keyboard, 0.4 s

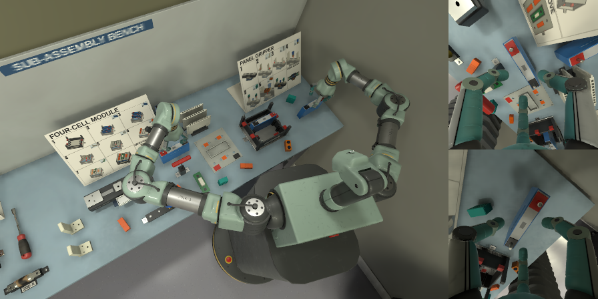R 608 1092 793, 0 100 0, 55 0 -83, 72, tips 0 -44 146, 38 22 147, -38 22 147. L -120 1052 491, 0 100 0, -55 0 83, 56, tips 0 36 147, 31 -18 146, -31 -18 146. Base. Camera 1218, 9 91 40, 99 -10 0

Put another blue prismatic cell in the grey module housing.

R> f27 L> x1
